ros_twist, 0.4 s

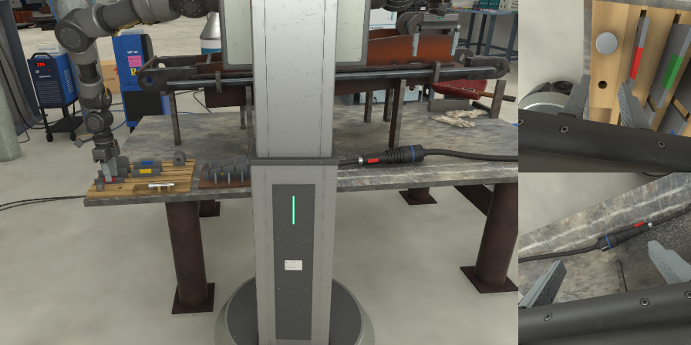R 356 -461 463, 0 0 -100, 0 100 0, 110. L 213 657 78, 0 -1 -100, 100 -1 0, 38. Base. Camera -1046 3 678, 90 8 -42, 8 -100 -4

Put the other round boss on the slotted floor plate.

right_twist: {linear: {x: 0.000, y: 0.000, z: 0.000}, angular: {x: 0.00, y: 0.00, z: 0.00}}
right_gripper: {position: 0.110}
left_twist: {linear: {x: -0.015, y: 0.097, z: -0.023}, angular: {x: 0.00, y: 0.00, z: 0.27}}
left_gripper: {position: 0.038}
cmd_vel: {linear: {x: 0.000, y: 0.000}, angular: {z: 0.000}}
